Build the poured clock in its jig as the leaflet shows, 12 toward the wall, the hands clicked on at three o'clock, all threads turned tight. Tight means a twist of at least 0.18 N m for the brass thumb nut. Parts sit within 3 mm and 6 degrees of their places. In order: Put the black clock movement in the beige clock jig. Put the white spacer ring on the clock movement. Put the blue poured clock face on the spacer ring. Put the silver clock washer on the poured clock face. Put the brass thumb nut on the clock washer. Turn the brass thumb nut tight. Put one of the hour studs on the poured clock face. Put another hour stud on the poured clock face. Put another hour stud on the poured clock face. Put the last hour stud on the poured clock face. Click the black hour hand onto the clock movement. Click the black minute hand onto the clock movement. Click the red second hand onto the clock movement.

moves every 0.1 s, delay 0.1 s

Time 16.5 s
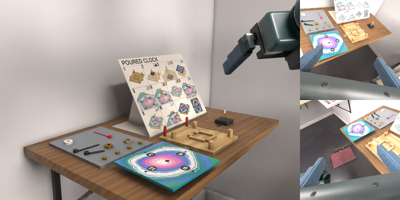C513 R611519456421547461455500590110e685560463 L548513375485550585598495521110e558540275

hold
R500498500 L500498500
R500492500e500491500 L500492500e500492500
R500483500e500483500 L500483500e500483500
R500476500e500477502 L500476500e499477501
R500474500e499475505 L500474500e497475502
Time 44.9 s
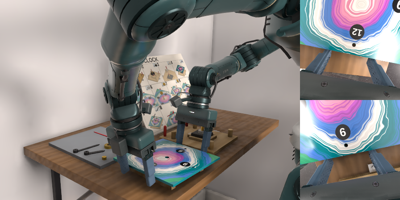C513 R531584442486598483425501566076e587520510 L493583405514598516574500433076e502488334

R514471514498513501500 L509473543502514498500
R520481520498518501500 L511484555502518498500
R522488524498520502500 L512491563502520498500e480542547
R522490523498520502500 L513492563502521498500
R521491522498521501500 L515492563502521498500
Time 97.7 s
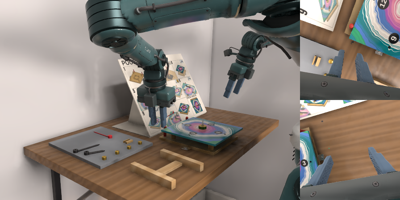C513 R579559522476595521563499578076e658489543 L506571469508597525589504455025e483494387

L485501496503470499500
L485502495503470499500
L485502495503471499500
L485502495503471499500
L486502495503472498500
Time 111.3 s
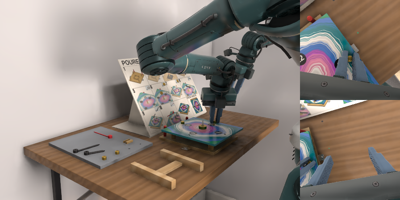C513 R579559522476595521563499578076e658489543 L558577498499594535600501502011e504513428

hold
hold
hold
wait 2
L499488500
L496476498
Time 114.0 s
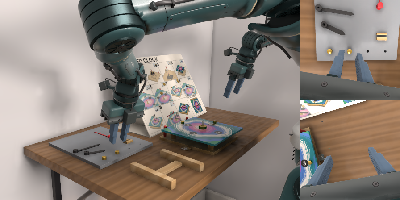C513 R579558522476595521563499578076e658489543 L476575445479594526578500563025e487495361

hold
hold
L498506502
L497512504
L496516504
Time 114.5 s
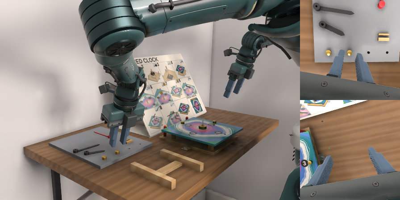C513 R579559522476595521563499578076e658489543 L475578446479594526578500563025e487496362

L497515504
L499512502500500501500
L500507501
L500504500
hold
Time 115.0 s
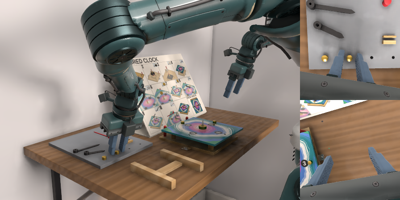C513 R579559522476595521563499578076e658489543 L474584447478594526578501563025e487499365

hold
L500500500500500500475
hold
hold
hold
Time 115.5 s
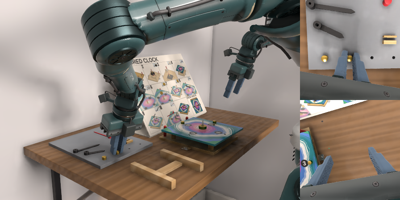C513 R579559522476595521563499578076e658489543 L474585447478594526578501563012e487500365

hold
hold
L500488500
L504476501500501500500
L522473505499505500500
L541478509499509500500
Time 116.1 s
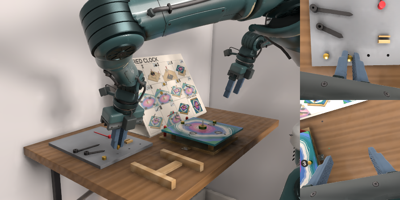C513 R579559522476595521563499578076e658489543 L476578448478594526579501562012e487498364

L554487512500513500500e498500510
L559493513500514499500e497504516
L561497514500514499500e497508522
L562497514500514500500
L562497513500515500500
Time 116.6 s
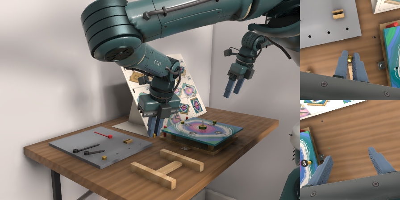C513 R579559522476595521563499578076e658489543 L505573455485594530591501542012e486499370

L562497513500515499500
L561497513500514499500
L561497513500514500500e507517546
L561497513500514500500e511516549
L558497513500514500500e515516549
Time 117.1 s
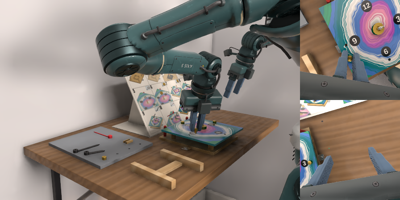C513 R579559522476595521563499578076e658489543 L538572462493594533599501517012e487508389

L551498510500512499500e516514541
L540499508500510500500
L525504505500506500500
L512509503500503500500
L504508501
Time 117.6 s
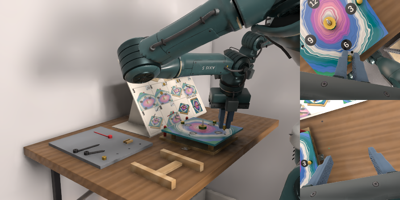C513 R579559522476595521563499578076e658489543 L559572467499594533600502500012e495515409

hold
hold
hold
L499500501
L500501503
L500501504
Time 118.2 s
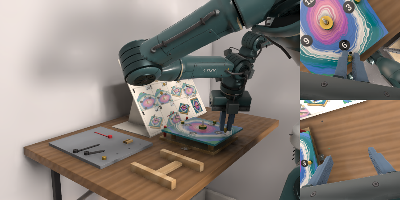C513 R579559522476595521563499578076e658489543 L559573467499594533600501499012e496516409

L501501504
L500502504
L501503503
L501504502
L501505501
